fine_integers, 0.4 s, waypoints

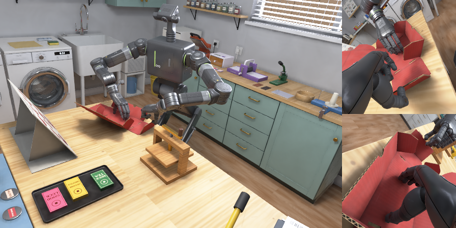R 458 -33 796, 11 1 -99, 2 100 2, 85, tips 14 -5 124, 20 95 125, 4 95 125, -12 97 122, -28 97 106. L 475 184 842, 1 -20 -98, 2 98 -20, 25, tips 16 -20 105, 16 -78 108, 6 -43 74, -10 -40 67, -21 -39 60. Base. Camera 1471 888 1522, -77 -44 -46, -53 84 10
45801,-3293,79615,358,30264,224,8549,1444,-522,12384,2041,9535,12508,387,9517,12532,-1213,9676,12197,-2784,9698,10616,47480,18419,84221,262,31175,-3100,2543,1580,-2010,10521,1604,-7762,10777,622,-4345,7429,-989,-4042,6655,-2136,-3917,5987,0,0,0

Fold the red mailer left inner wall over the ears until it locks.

45753,-3602,78119,301,30355,216,7064,1466,-92,12469,2133,9526,12529,391,9492,12537,-1224,9607,12195,-2745,9721,10578,47487,18760,84385,258,31221,-3389,2707,1559,-1723,10571,1575,-7766,10737,623,-4347,7440,-1023,-4043,6607,-2111,-3918,5993,79,-6,-1
